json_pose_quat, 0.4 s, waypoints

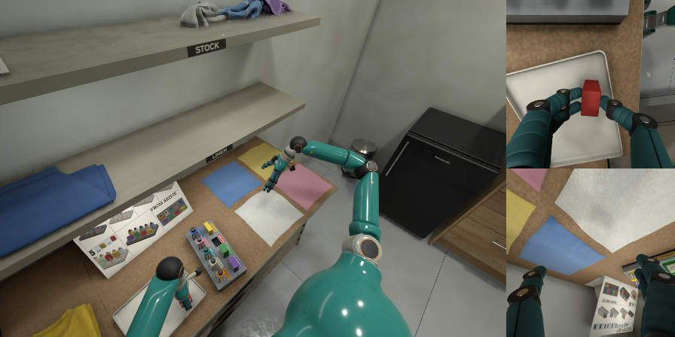R 600 -253 159, 33 41 -85, -79 62 0, 126, tips 0 -75 146, 12 74 147, -12 74 147. L 435 302 59, -1 0 -100, -99 14 1, 21, tips 0 20 145, 12 -18 147, -12 -19 147. Base. Camera 114 325 949, 50 -51 -70, -68 -74 5
{"right": {"position": [0.600, -0.253, 0.159], "rotation": [0.246, -0.420, 0.865, 0.120], "gripper": 0.126, "thumb": [0.000, -0.075, 0.146], "index": [0.012, 0.074, 0.147], "middle": [-0.012, 0.074, 0.147]}, "left": {"position": [0.435, 0.302, 0.059], "rotation": [0.002, 0.656, -0.755, -0.002], "gripper": 0.021, "thumb": [0.000, 0.020, 0.145], "index": [0.012, -0.018, 0.147], "middle": [-0.012, -0.019, 0.147]}, "base": [0.000, 0.000, 0.000]}

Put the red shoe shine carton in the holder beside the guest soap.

{"right": {"position": [0.600, -0.253, 0.158]}, "left": {"position": [0.435, 0.302, 0.074], "gripper": 0.007, "thumb": [0.000, 0.011, 0.142], "index": [0.012, -0.012, 0.145], "middle": [-0.012, -0.013, 0.145]}}
